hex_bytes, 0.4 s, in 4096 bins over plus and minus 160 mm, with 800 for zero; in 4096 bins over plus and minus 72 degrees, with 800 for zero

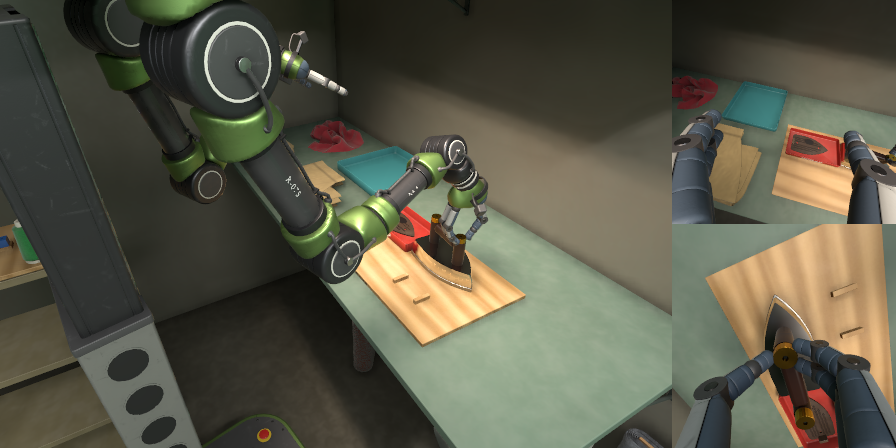R 277 604 852, -1 100 -1, -98 -1 -21, 19, tips 0 -19 145, 12 18 147, -12 17 147. L -44 312 1139, 65 58 50, 61 -1 -79, 126, tips 0 75 145, 12 -74 147, -12 -74 147. Base. Camera 1646, -2 55 84, 100 4 0

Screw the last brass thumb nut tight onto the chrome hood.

7FE7FE7FA802806731FCA80087C7C78007A47D08007AC7DA801805801800800800000800800800800800800800800800800800800
